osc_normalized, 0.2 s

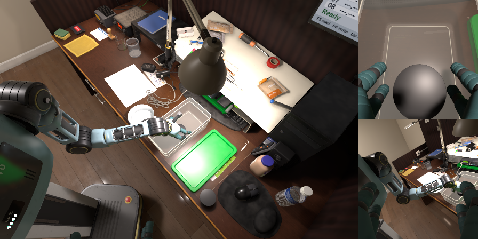R 381 -63 474, -28 94 -19, 91 20 -38, 112, tips 19 -66 131, 19 66 131, -19 66 131, -19 -66 131. L 480 413 35, 42 43 -80, 71 -71 0, 89, tips 19 53 131, 19 -52 131, -19 -52 131, -19 52 131. Camera 507 -47 900, -4 51 -86, 100 6 -1

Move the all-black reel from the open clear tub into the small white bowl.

[0.000, 0.000, 0.000, 0.000, 0.000, 0.000, -1.00, 0.000, 0.000, 0.000, 0.000, 0.000, 0.000, 0.000, 0.000, 0.000, 0.000, 0.000, 0.000, 0.000, 0.001, -0.010, 0.000, 0.000, 0.000, -0.16, 0.000, -0.076, 0.000, 0.000, 0.079, 0.000, 0.000, 0.079, 0.000, 0.000, -0.079, 0.000]
